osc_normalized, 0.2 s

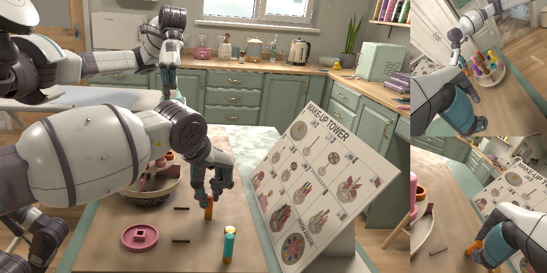R 801 -106 914, 2 3 -100, 57 82 4, 6, tips 22 38 153, 24 75 155, 9 54 92. L 567 227 1060, 0 1 -100, -40 92 1, 19, tips 21 -30 153, 22 -86 155, 8 -55 93. Camera 907 -739 1343, -19 90 -39, 97 23 7

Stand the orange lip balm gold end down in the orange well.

[0.000, 0.000, 0.000, 0.000, 0.000, 0.000, 1.00, 0.008, 0.036, -0.012, 0.011, -0.039, -0.008, -0.001, 0.000, -0.023, 0.000, 0.000, 0.000, 0.000, 0.000, 0.000, 0.67, 0.000, 0.000, 0.000, 0.000, 0.000, 0.000, 0.000, 0.000, 0.000]
